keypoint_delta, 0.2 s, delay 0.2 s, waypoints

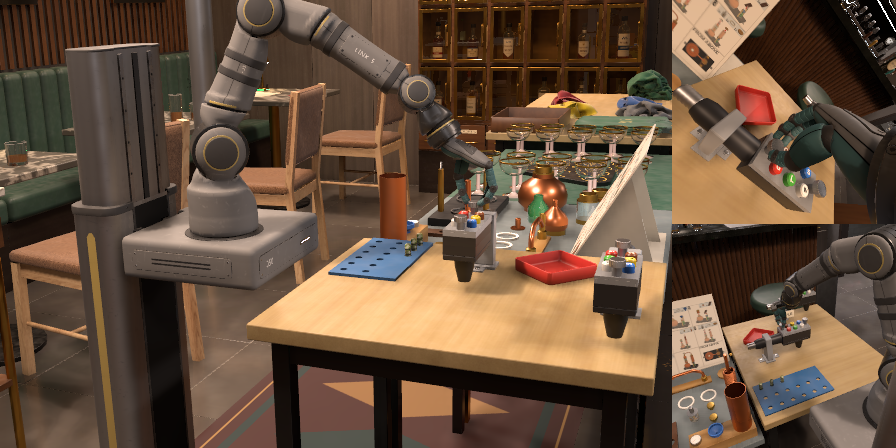R 240 347 1477, -1 100 2, 92 1 -39, 14, tips 13 26 104, 21 53 105, 6 54 105. Base. Camera 488, -1 25 97, 100 3 0

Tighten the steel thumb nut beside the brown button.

R499501502520501498482500493t502511497i498493498m499493497 B500500500
